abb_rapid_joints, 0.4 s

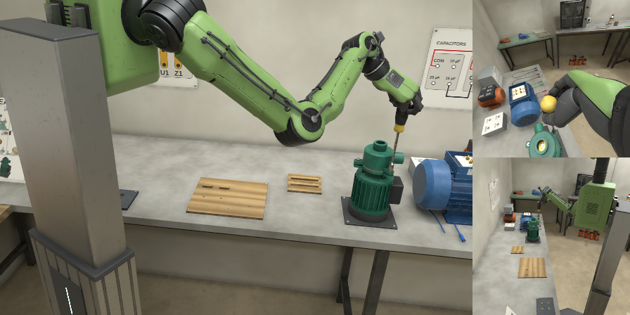R joints 30 37 90 -91 102, 601 -497 383, 60 -1 -80, -14 -99 -9, 27, tips 15 24 124, 23 66 125, 6 67 124, -10 43 56. Torso joints 924. Base. Camera -530 -760 767, 72 52 -46, 60 -80 2
MoveAbsJ [30.2,36.8,90.2,-90.9,101.6], vmax, fine, tool0;
g_MoveTo 26.8;
Set_thumb [14.9,24.4,124.4];
Set_index [23.4,65.9,125.3];
Set_middle [6.2,66.5,123.7];
Set_ring [-9.8,43.0,55.8];
Set_torso [923.5];
Set_base [0.0,0.0,0.0];

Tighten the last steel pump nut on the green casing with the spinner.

MoveAbsJ [44.2,34.0,74.6,-99.5,73.4], vmax, fine, tool0;
g_MoveTo 33.2;
Set_thumb [15.0,21.4,124.4];
Set_index [23.6,69.3,125.2];
Set_middle [6.5,70.0,123.7];
Set_ring [-9.8,43.0,55.7];
